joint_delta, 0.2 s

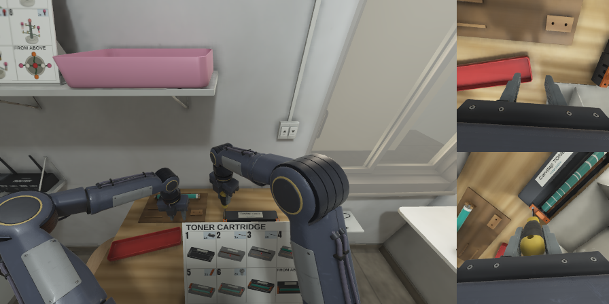R joints -42 46 -19 78 -5 67 72, 492 16 215, 0 0 -100, -67 -75 0, 32. L joints 38 47 57 103 -63 71 -134, 464 213 128, 0 0 -100, 1 -100 0, 42. Torso joints 535. Base. Camera 61 1 765, 81 0 -59, 0 -100 0

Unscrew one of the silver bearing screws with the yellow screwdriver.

R464511437498550501726468 B500500500
